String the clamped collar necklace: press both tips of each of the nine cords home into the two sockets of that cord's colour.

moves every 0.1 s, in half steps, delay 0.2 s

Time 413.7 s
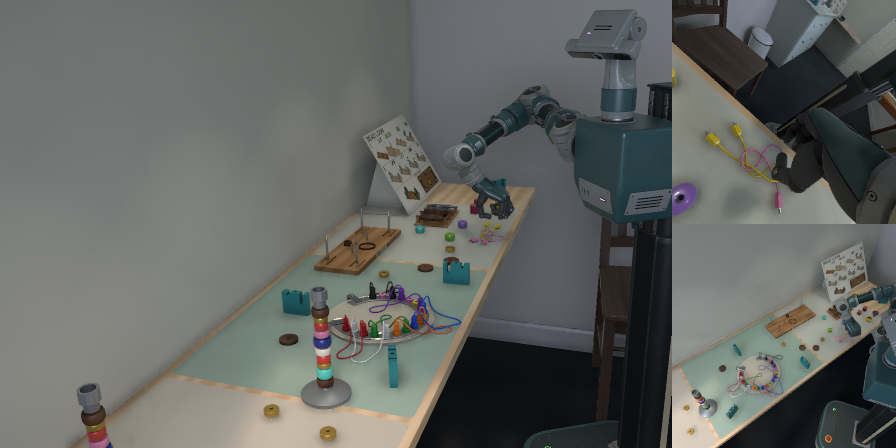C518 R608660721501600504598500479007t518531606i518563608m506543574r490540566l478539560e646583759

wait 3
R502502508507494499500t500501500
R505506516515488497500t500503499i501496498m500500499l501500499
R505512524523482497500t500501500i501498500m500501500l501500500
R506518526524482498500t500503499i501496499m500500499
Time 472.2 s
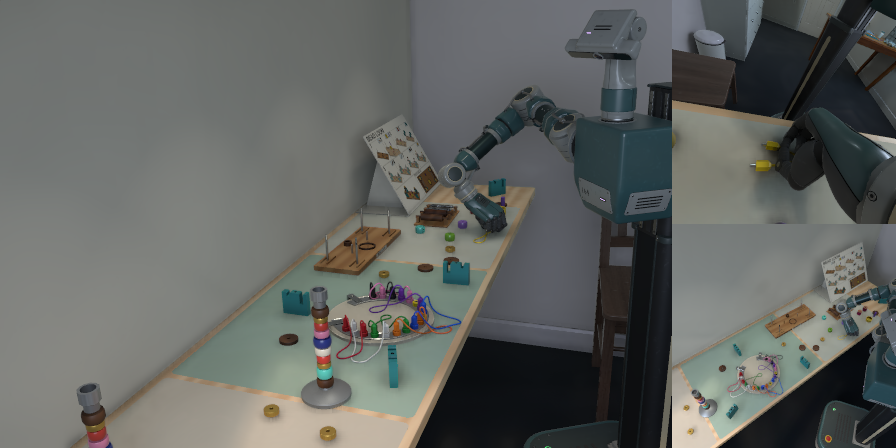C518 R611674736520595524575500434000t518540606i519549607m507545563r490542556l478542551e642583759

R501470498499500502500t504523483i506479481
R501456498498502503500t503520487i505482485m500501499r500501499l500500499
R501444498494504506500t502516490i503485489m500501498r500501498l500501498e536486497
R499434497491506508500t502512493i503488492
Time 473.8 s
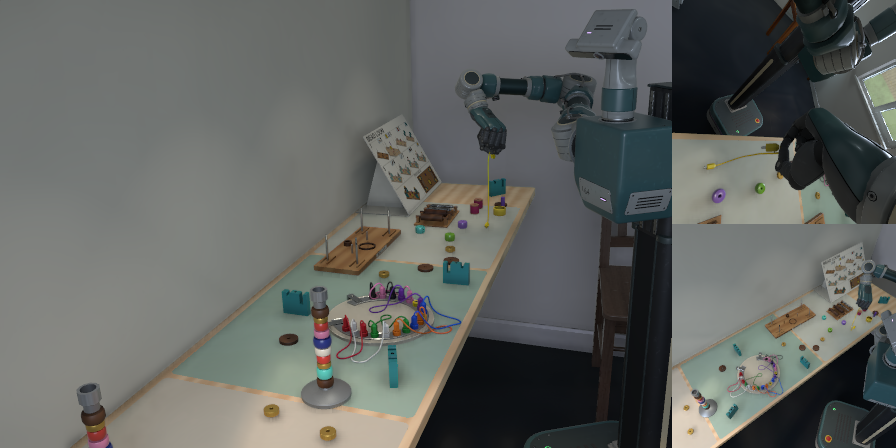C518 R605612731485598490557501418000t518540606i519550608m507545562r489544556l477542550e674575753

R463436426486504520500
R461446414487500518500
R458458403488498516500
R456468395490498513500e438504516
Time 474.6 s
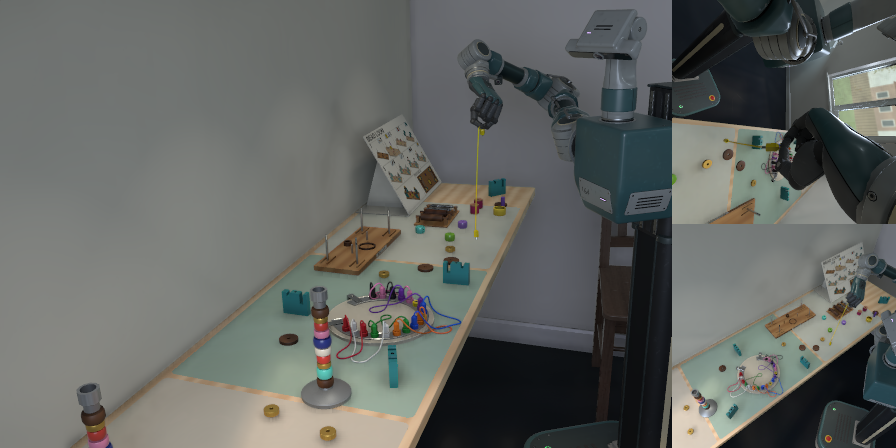C518 R590588698461589476554501416000t518540606i519550608m507545562r489544556l477542550e659578757

R461488395498510499500e315580478
R464490401499512497500
R466488393501518494500t503522484i505479482r500500499e339526434
R466490382503522490500t502518488i504483486m500501499r500500498l500501499e362496427
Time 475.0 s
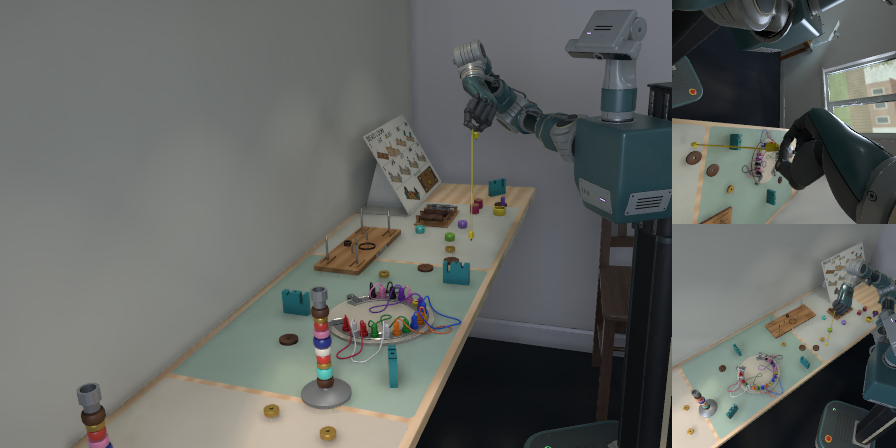C518 R581586675459588477551501414000t518540606i519550608m507545562r489544556l477542550e624590756

R468494378503526486500t502514491i503486489
R467500380503530486500t502516490i503484488l501500500
R467506387503532486500t503519487i504482485r500500501
R471508396502532485500t503521485i505480483m500499501
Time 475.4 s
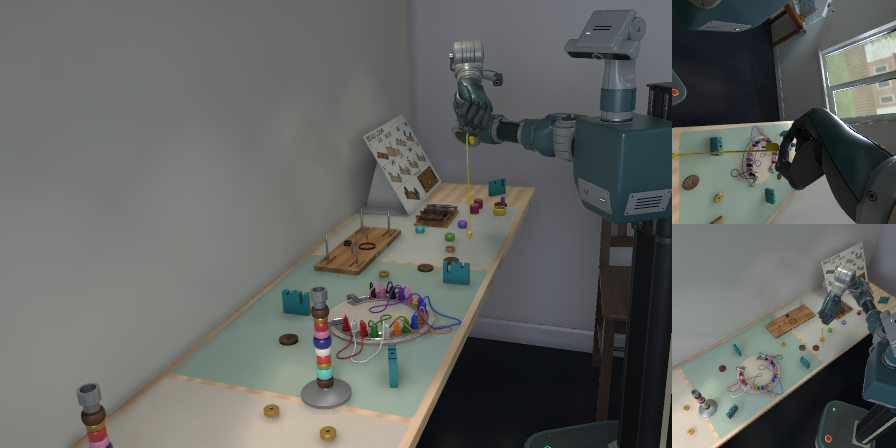C518 R574584652462591485538501407000t518540606i519550608m507546561r490544554l477542550e592592739

R474510407500530484500t503523483i505479481
R477510418501528487500t504525480i506477478
R482512430500524491500
R483512440498520495500
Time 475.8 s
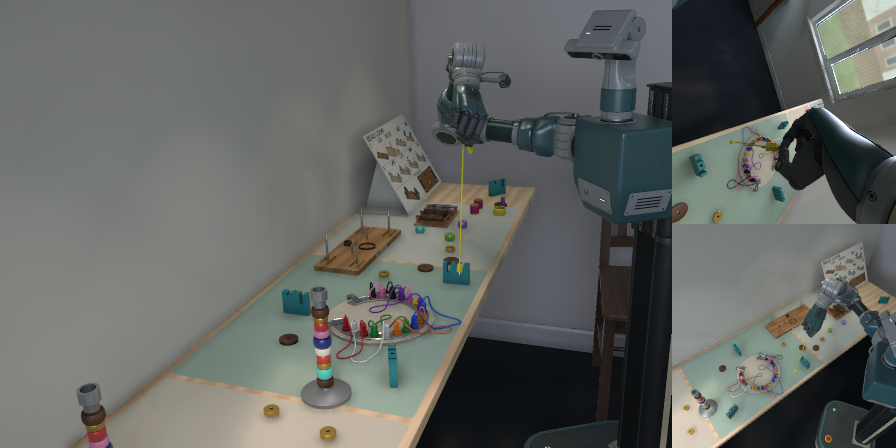C518 R568585631470595496516501401000t518540606i519550608m507545562r490544555l478542550e576587721

R488512452498516496500t504524482i506478480
R491512463498512499500t503522484i505480482
R494508474500508500500t503518488i504483486m500501499r500500499
R496506482t502514491i503486489
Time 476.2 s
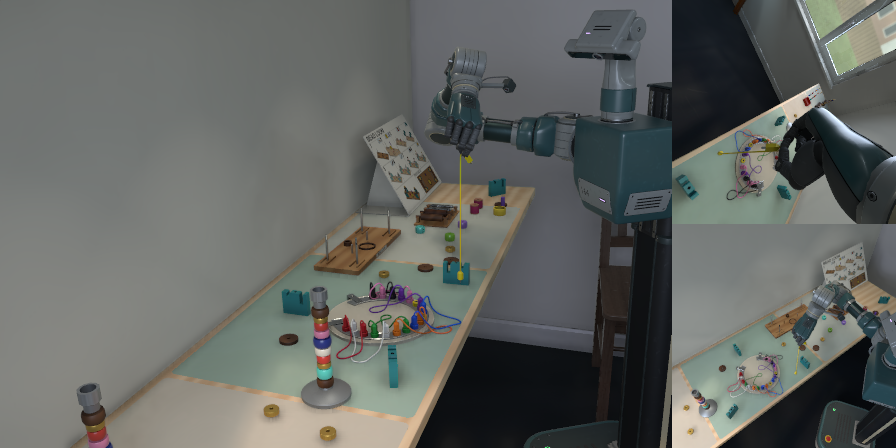C518 R565588619474597500501501400000t518540606i519550608m507545562r490544555l478542550e570584710

R499502490500502500500t502513493i503488491
Rm500500501
Rt502513492
R504500498r500500501
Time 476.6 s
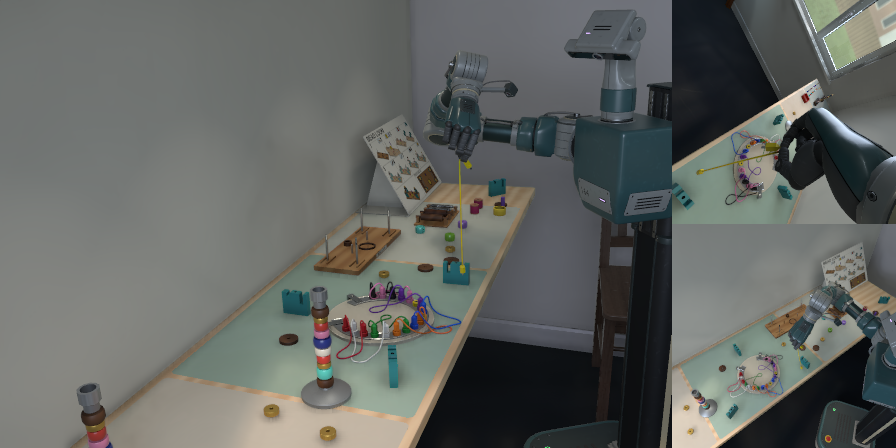C518 R563590615474597501498501400000t518540607i519550608m507546561r490544555l478542550e569584707

hold
hold
R504500498
hold
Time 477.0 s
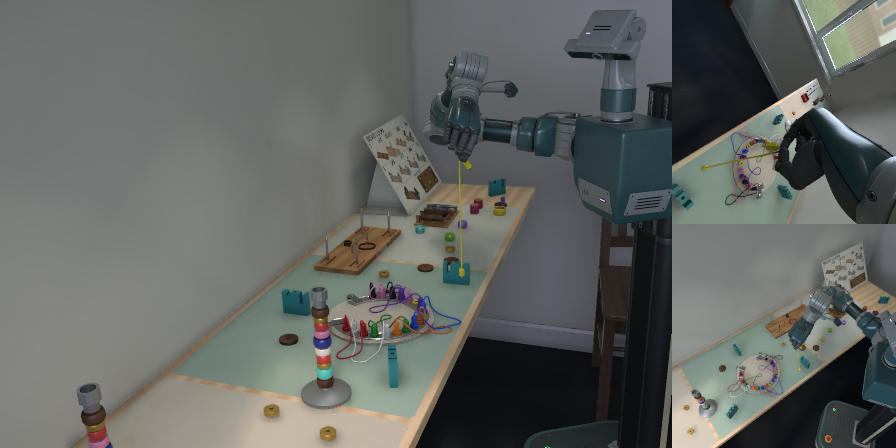C518 R563590615474597501497500400000t518540607i519550608m507546562r490544556l478542550e569584707

R504500498
Rl500500501
hold
hold
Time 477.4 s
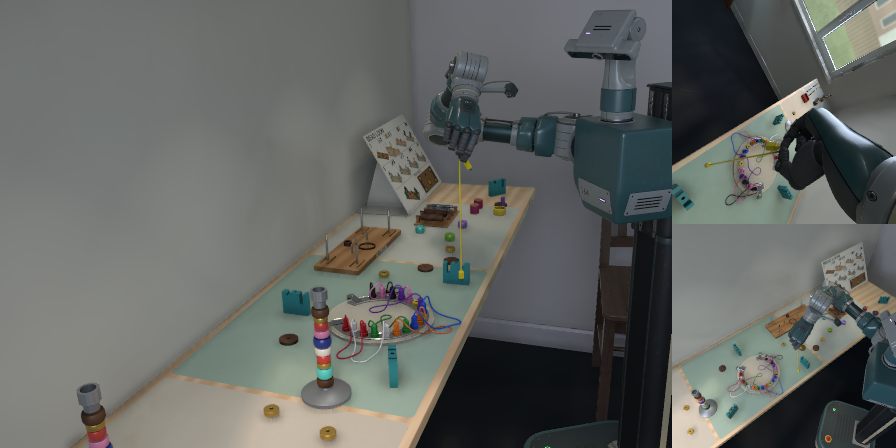C518 R563590615474597501497500400000t518540607i519550608m507546562r490544556l478542550e569584707

hold
Rl501500500
hold
hold
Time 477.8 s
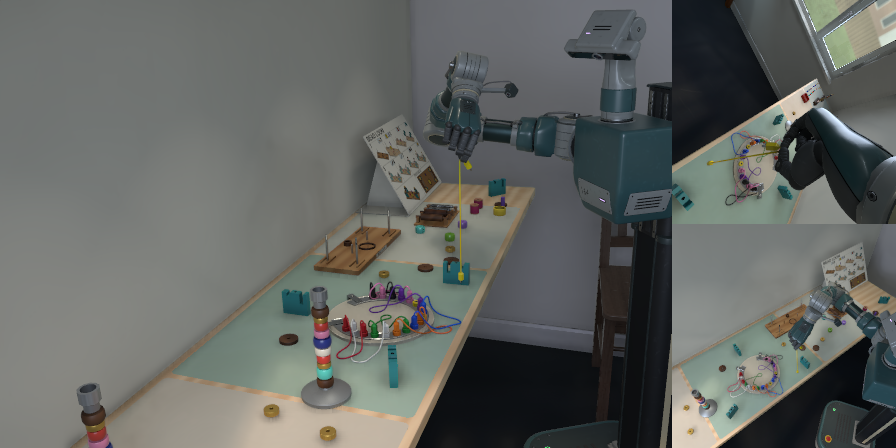C518 R564590615474597501497500400000t518540607i519550608m507546562r490544556l478542551e569584707

hold
hold
hold
hold
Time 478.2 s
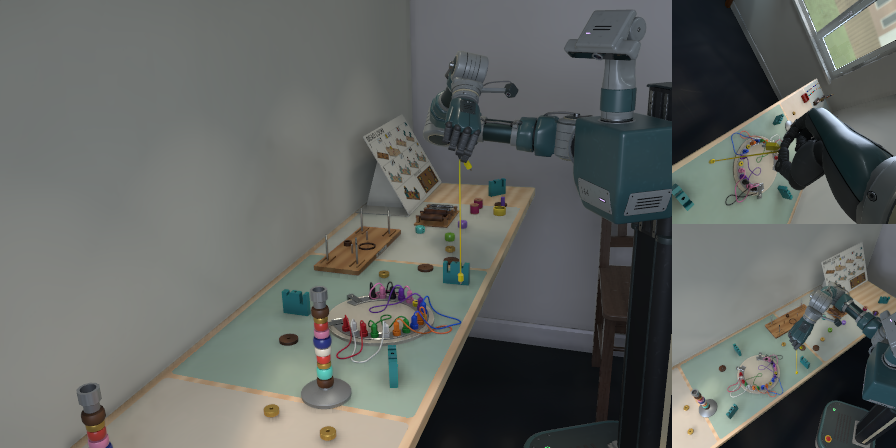C518 R564590615474597501497500400000t518540607i519550608m507546562r490544556l478542551e569584707

hold
hold
hold
hold
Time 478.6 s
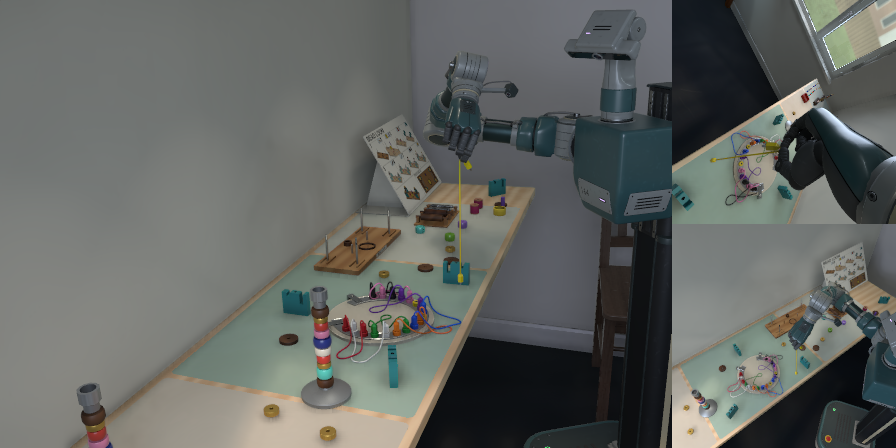C518 R564590615474597501497500400000t518540607i519550608m507546562r490544556l478542551e569584707

hold
hold
hold
hold
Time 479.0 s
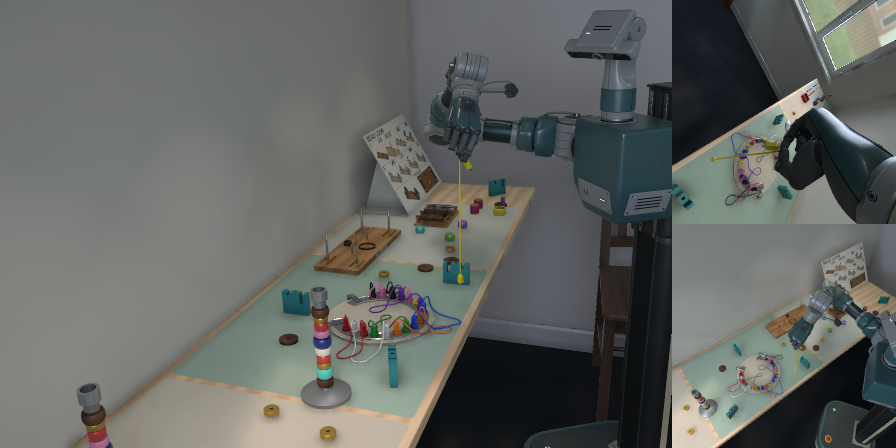C518 R564590615474597501497500400000t518540607i519550608m507546562r490544556l478542551e569584707

hold
hold
hold
hold
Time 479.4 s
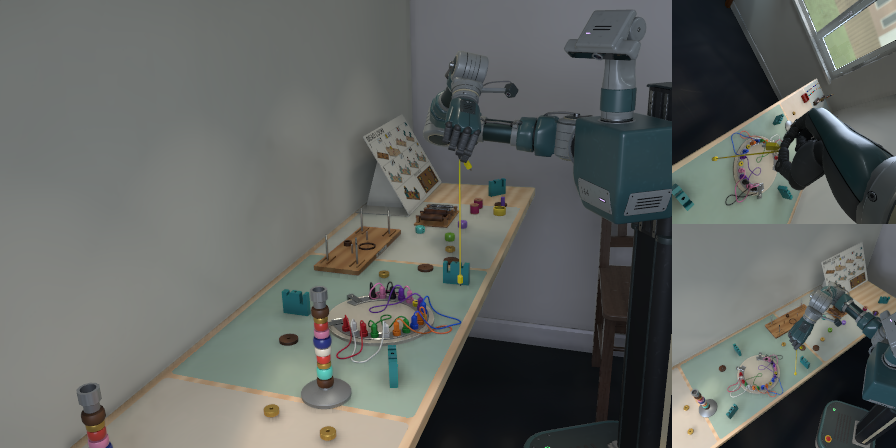C518 R564590615474597501497500400000t518540607i519550608m507546562r490544556l478542551e569584707

hold
hold
R502508501499502502500
R498518503499506502500
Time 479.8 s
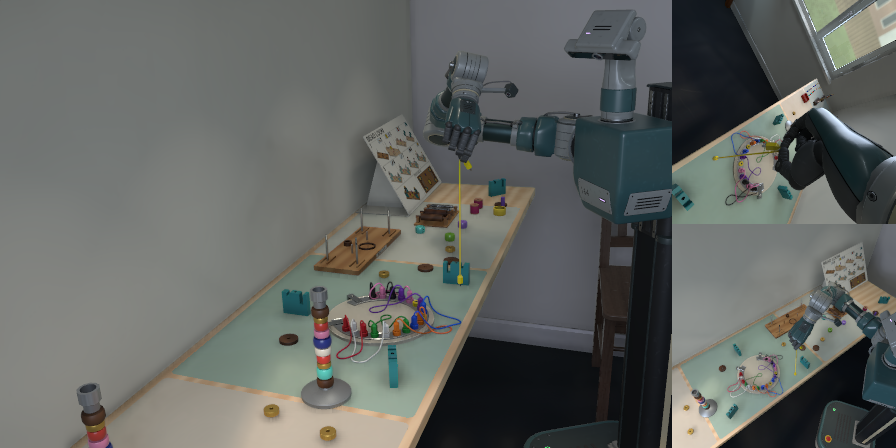C518 R564590615474597501497500400000t518540607i519550608m507546562r490544556l478542551e569584707

R494534506499508502500
R493546505501508503500e510520526
R483554509500510504500e514522528
R476554514502514505500e512530527
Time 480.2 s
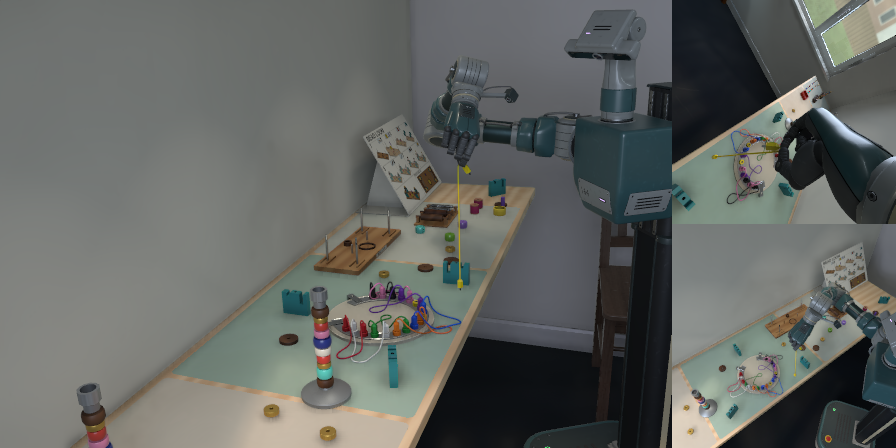C518 R563593616473596501494500400000t518540607i519550608m507546562r490544556l478542551e569586709

R465546521502516505500e514528528
R456536526502514505500
R446520531501514507500
R441510535502514505500
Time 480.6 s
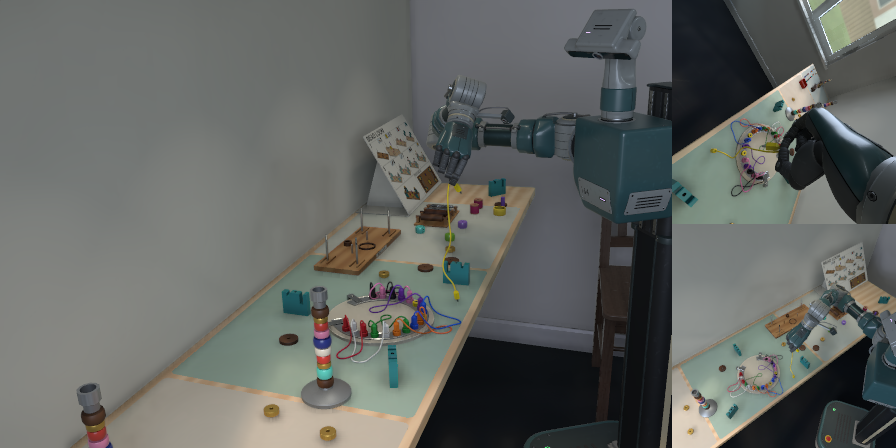C518 R557604619471596505485500401000t518540607i519550608m507546562r490544556l478542551e572591715

R437506538502514505500
R435504537502514505500
R435502537502514508500
R437504538502514508500
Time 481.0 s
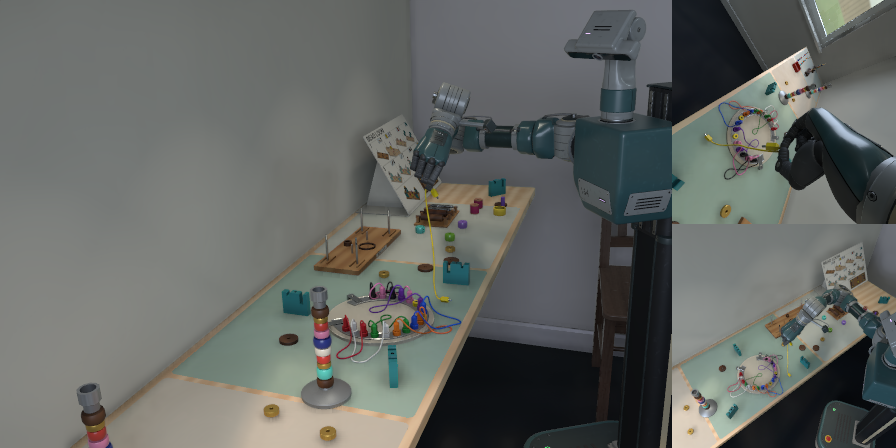C518 R545608626468594508475500403000t518540607i519550608m507546562r490544556l478542551e575594720

R441514535502516508500
R445524533504518509500
R451540530507520513500
R458554525507520516500
